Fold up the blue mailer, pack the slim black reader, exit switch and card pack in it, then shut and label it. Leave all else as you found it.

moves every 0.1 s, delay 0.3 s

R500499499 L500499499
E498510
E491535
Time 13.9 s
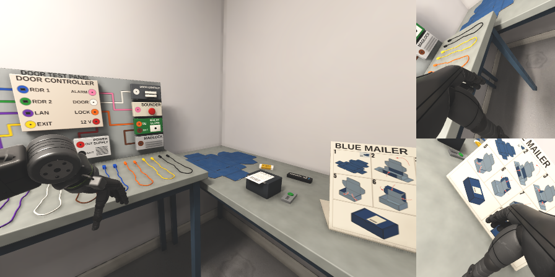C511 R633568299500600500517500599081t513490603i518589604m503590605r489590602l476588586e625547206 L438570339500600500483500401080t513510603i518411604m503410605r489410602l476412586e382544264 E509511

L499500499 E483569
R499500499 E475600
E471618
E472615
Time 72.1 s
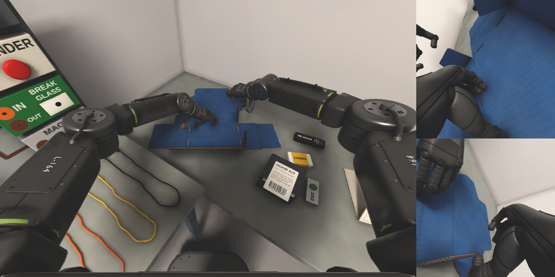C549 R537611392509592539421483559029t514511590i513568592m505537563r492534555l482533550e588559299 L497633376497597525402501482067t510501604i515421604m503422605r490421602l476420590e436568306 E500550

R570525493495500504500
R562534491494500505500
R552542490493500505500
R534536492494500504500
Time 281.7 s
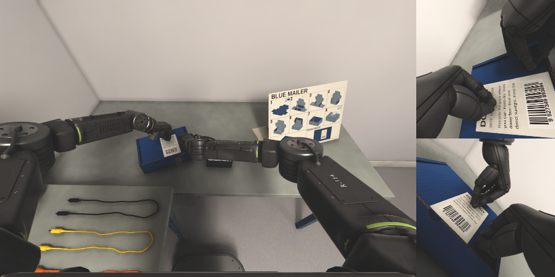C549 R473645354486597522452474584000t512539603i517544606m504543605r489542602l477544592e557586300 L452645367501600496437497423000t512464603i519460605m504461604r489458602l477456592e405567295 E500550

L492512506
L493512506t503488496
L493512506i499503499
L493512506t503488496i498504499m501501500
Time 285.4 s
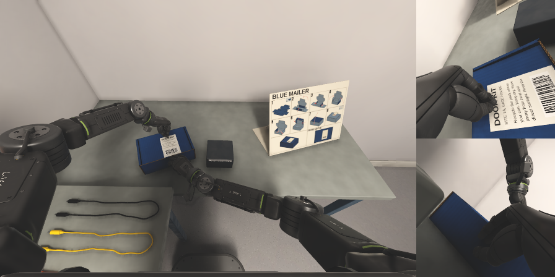C550 R462654333447572545446431548013t513527604i518552606m503553605r489552602l477554592e562615272 L451642368500599488425492434000t511463603i519459605m502459605r489458602l477456592e410570294 E500550

Lm501500500
Li501498501
R501499501501500499500 L502501498499500499500
R502500505 L505506496498500497500
R502500507 L507509495497500496500
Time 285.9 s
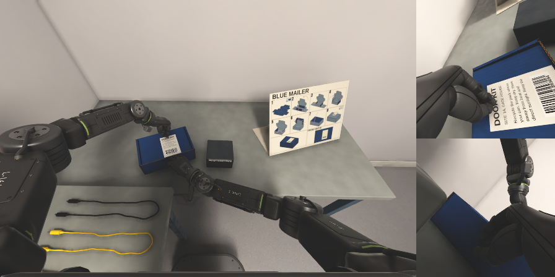C550 R461654333447572545446431548013t513527604i518552606m503553605r489552602l477554592e561615272 L451642368500599488425492434000t511463602i519459605m503458606r489458602l477456592e410570294 E500550

R501500506501501500500 L506509494
L506506490
L508505482
R501500500500500500500 L510505475
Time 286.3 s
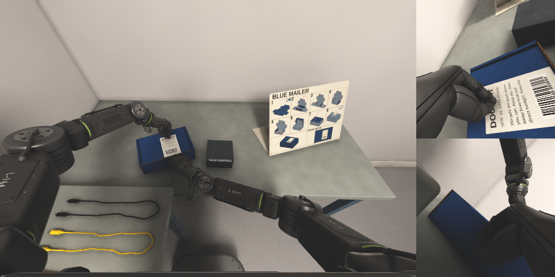C550 R462654335448572545445431547013t513527604i518552606m503553605r489552602l477554592e561615272 L453644368503599486425493434000t512463602i520457606m503460604r489458602l477456592e411572295 E500550

Rr500502501 L511505470
L512505467e483492492
L512505466
Rr500502500 L512505466t500499499i499500499m499497501
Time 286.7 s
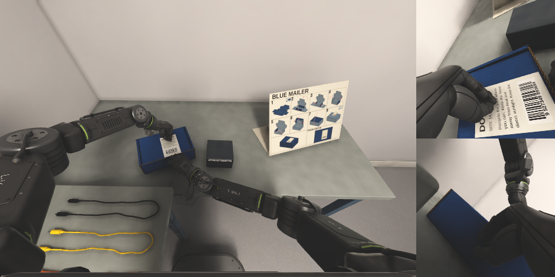C550 R462654336448572546446431547013t513527604i518552606m503553605r490552602l477554592e560615272 L455645362503599486425493434000t512463602i520457606m503460604r490459601l477456592e407571293 E500550

L512505467
L510505471m499497502
R500499500 L507504479t500499499
hold
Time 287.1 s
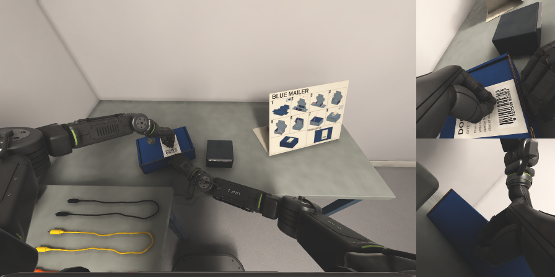C550 R462654336448572546446431547013t513527604i518552606m503553605r490552602l477554592e560615272 L459645353503599486425493434000t511463602i519458605m503460603r490459601l477456592e401567290 E500550

Rr499503501
hold
hold
R501501501504501504500e496502498
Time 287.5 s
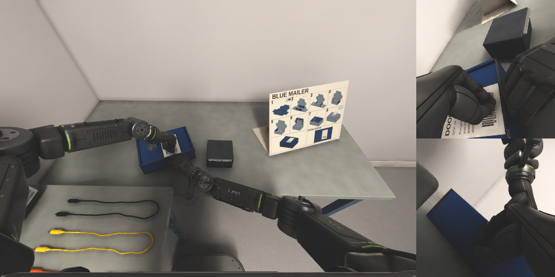C550 R462654336448572546446431547013t513527604i518552606m503553605r490552602l477554592e560615272 L460645348503599486425493434000t511464602i518459605m503460603r490459601l477456592e400566289 E500550

R501502501508501508500
R500503501511500512500 L501504497502500503500i501498500
R500502500511499514500 L502504497506499506500t500499499
R500501499508498511500r499503501 L502504496509500509500e504486506
R500500499 L502503496510500509500e504485506
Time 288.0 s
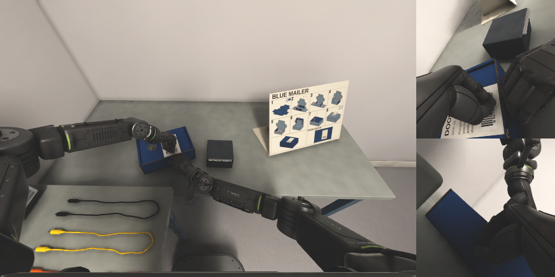C550 R462655336445566551451425543013t513527604i518552606m503553605r490552602l477554592e559616272 L460645348503599486425493434000t511464602i518459605m503460604r490459601l477456592e400566289 E500550

L501497497e502486504
Rr500503501 L498491501503500503500
L488485517498500499500
L477483534494500496500
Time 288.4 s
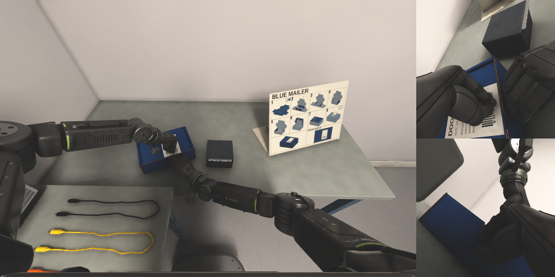C550 R461655336438556555457417537013t513527604i518552606m503553605r489553602l477554592e557614275 L460645348495600495426493433000t511464601i519460605m503460604r489458602l477456592e400561290 E500550

L467490546493500494500
Rr500502500 L465499547493500492500m500501500
L473509535
Rr500501500 L485513519498500496500t501498500m501501499
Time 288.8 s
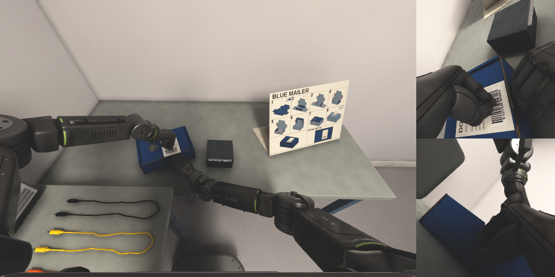C550 R462655336438556555457417537013t513527604i518552606m503553605r489554603l477554592e557614274 L456641354495600493426492433000t510464601i519459605m502457606r489458602l477456592e401561291 E500550

L495512505m501501499
L501508497i500498500
Rr499500500 L505505487502500502500
Rr500499500 L508505478503500503500
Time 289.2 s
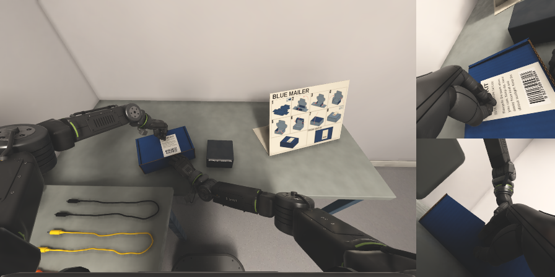C550 R462655336438556555457417537013t513527604i518552606m503553605r489554602l477554592e557614274 L448644365502599487425493434000t510464601i519459605m503458605r489458602l477456592e406569292 E500550

Rr500498500 L510505470504500504500
L512504467504500504500e485483493
L513504465504500504500
L514505465503500504500
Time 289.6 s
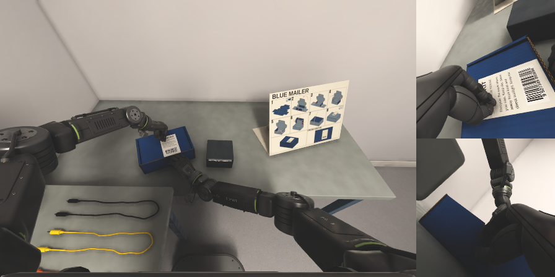C550 R461655336438556555457417537013t513527604i518552606m503553605r489554602l477554592e557614274 L449644362500600490426493433000t511465602i518459605m503460604r489458602l477456592e403567291 E500550

L514505465503501504500
L513504466503501504500
L509498475502501502500t501498499e492495494
L506491487500500500500e493498494
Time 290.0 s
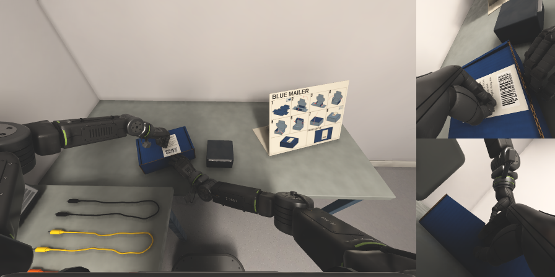C550 R461655336438556555457417537013t513527604i518552606m503553605r489553603l477554592e557614275 L453645353495600495426493433000t511465602i518460605m503459604r489458602l477456592e399561289 E500550

L505487509497500498500
L506486527495500496500
L509489541494500495500
L510493547495500495500m500501500
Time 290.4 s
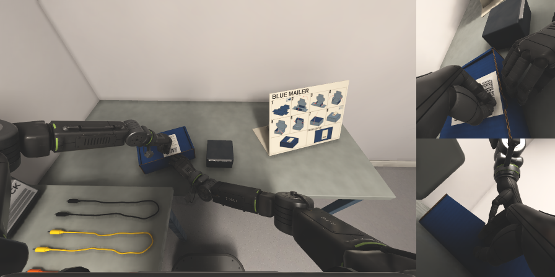C550 R461655336438556554457417537013t513527604i518552606m503553605r489553603l477554592e557614274 L455644346493600497426493433000t511465602i518459605m503458605r489458602l477456592e397559287 E500550

L510498548495500495500
L509503546496500495500
L506509533497500496500
L504513518
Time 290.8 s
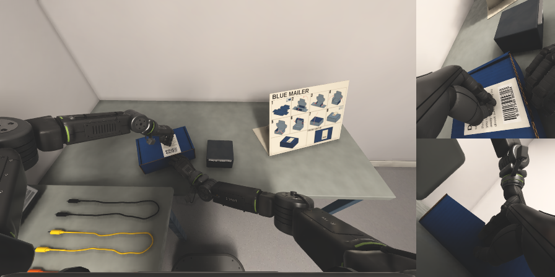C550 R462655336438556555457417537013t513527604i518552606m503553605r489553603l477554592e557614274 L457641359497600491426492434000t511465602i518459605m503458605r489458602l477456592e405564293 E500550

L502512505
L502508496
L505505487502500502500
L508505478503500503500e486488496
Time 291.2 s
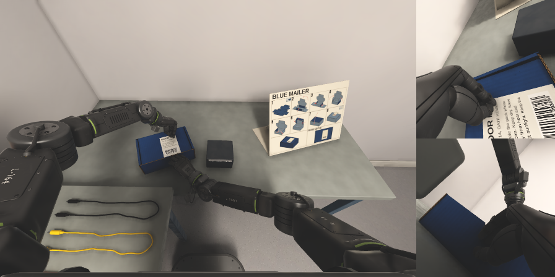C550 R461655336438556554457417537013t513527604i518552606m503553605r489553602l477554592e557614274 L459644369502599487425493434000t511465602i518459605m503459605r489458602l477456592e415571297 E500550

L510505471504500504500
L511505467504500504500m500499501
L512505465504500504500
L513505464504500504500
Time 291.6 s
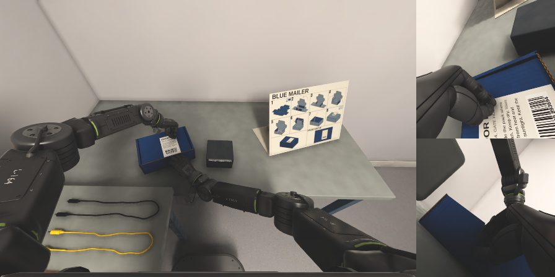C550 R461655336438556555457417537013t513527604i518552606m503553605r489553602l477554592e557614274 L460645367500599490425493434000t511465602i518459605m503461604r489458602l477456592e411568296 E500550

L513505464504500504500
L512505466503501504500e492490496
L509504473502501503500
L506504483
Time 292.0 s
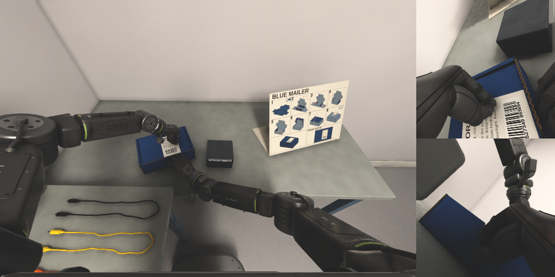C550 R461655336438556555457417537013t513527604i518552606m503553605r489553602l477554592e557614275 L464645357495600496426494433000t511465602i518460605m503460604r489458602l477456592e407560295 E500550

hold
hold
hold
hold
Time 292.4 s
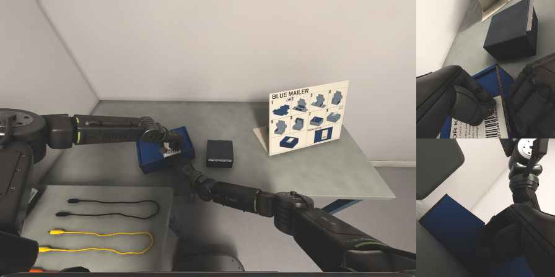C550 R461655336438556555457417537013t513527604i518552606m503553605r489553602l477554592e557614275 L466645351492600499426493433000t511465602i518460605m503460604r489458602l477456592e406559294 E500550

R510486490t500494500i500506499m500506500r500506500l500506500 L499484495t500501500i502494501m500497501r500497501l499497501
R520473481t500488500i500512499m500511500r500509500l500511500 L496466492t500514502i502484503m499488502r500491501l498488502
R533461481t500483500i500517500m500515500r500514500l500514500 L487450487t500528502i502471503m499476502r499476501l500479502
R541457485t500485500i500515500m500515500l500513500 L479446480t500530501i500472501m500471500r500474500l500475499
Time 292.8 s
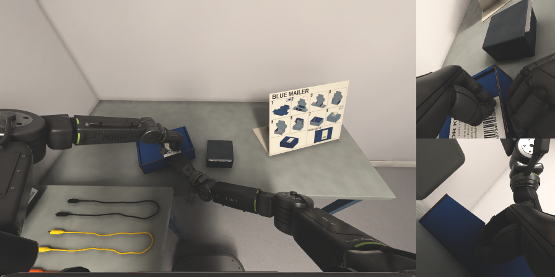C550 R462655336438557554457417537015t513526604i518553605m503554605r489554603l477555592e558614274 L466645350492600498426493433000t511465602i519459605m503459605r489458602l477456592e405559294 E500550

R546456492m500510500r500511500 L472447475t501520500i500478499m501479499l501484499e465472468
R547457496t500495500i500504500 L468450473i498491497r501490499l501490498e464475464
R548457497l500502500 L467451473t501502500i499495498r500496499l501495499e465476460
R548457497l500502500 L468453473l501497499
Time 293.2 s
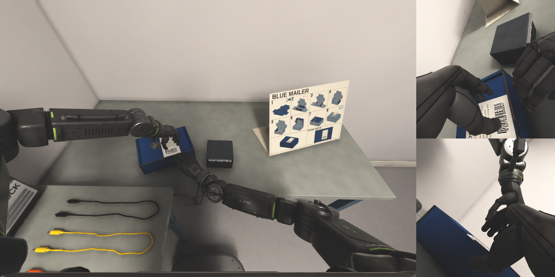C550 R473642331438557555457418537049t513509604i518570605m503571605r489568603l477571592e574615268 L460629346492600499426493433050t511494604i520432608m503431606r489432603l476431593e396551287 E500550

R548457497501500501500 L478465479t501499500
R545459497 L488480487i499500500
R533470498 L496492494t500499501
hold
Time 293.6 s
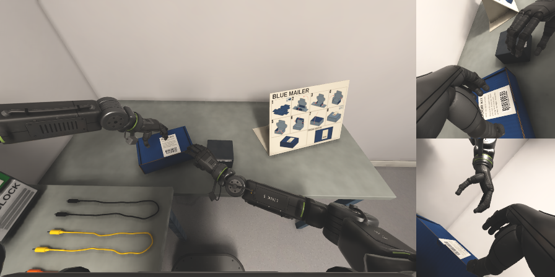C550 R490627330438556555457417537053t513507604i518572605m503572605r489572603l477574592e591609264 L450613337492600499426493433055t512495604i519427606m503428605r489428602l477426592e385544275 E500550

R507493500 Lt500498501
Li500501499
hold
R500499498
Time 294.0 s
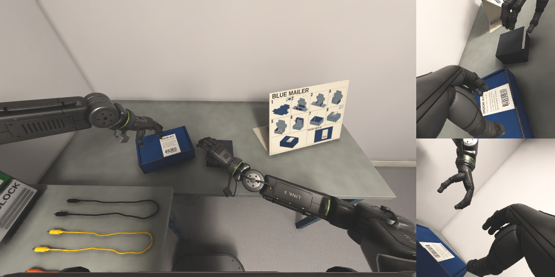C550 R496621330438556555458417537053t513507604i518572605m503572605r489572603l477574592e598604262 L449612337492600498426493433054t512495605i518427606m503428605r489428602l477426592e384543273 E500550

hold
hold
hold
hold
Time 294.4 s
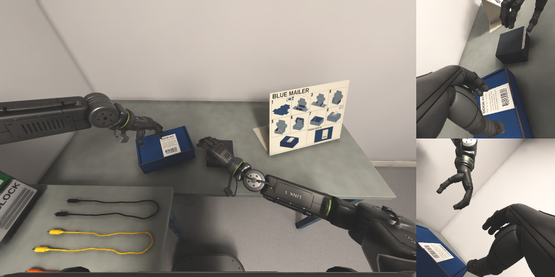C550 R496621330438556555458417537053t513507604i518572605m503572605r489572603l477574592e598604262 L449612337492600498426493433052t512493605i518428605m503428605r489428602l477426592e384543273 E500550

hold
hold
hold
hold
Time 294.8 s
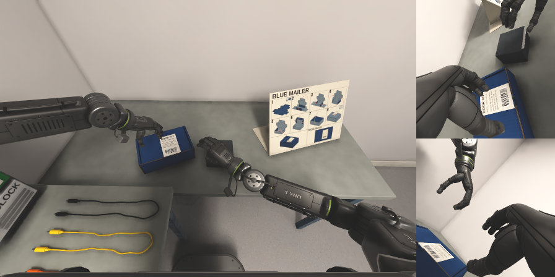C550 R496621330438556555458417537053t513507604i518572605m503572605r489572603l477574592e598604262 L449612337492600498426493433052t512493605i518428605m503428605r489428602l477426592e384543273 E500550

hold
hold
hold
hold
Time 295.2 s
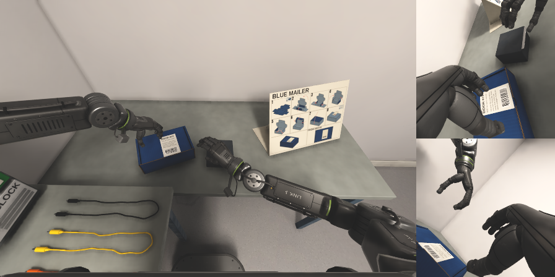C550 R496621330438556555458417537053t513507604i518572605m503572605r489572603l477574592e598604262 L449612337492600498426493433052t512493605i518428605m503428605r489428602l477426592e384543273 E500550

done
